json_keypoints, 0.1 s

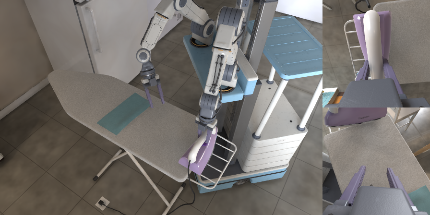R 609 194 1038, -14 52 -84, 97 26 0, 50. L 444 438 1034, 0 0 -100, 70 -72 0, 29. Camera 731 1100 2035, -10 -66 -75, -98 19 -3
{"right": {"points": [626.4, 131.6, 1139.3, 575.6, 185.2, 1038.4, 643.3, 203.2, 1038.2]}, "left": {"points": [443.5, 438.7, 1153.7, 460.8, 420.5, 1033.8, 426.5, 455.8, 1033.6]}}

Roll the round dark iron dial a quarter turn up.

{"right": {"points": [632.6, 127.2, 1147.4, 582.3, 176.6, 1044.0, 651.4, 195.0, 1043.9]}, "left": {"points": [403.0, 479.7, 1156.0, 409.7, 472.6, 1036.0, 395.7, 486.8, 1036.0]}}
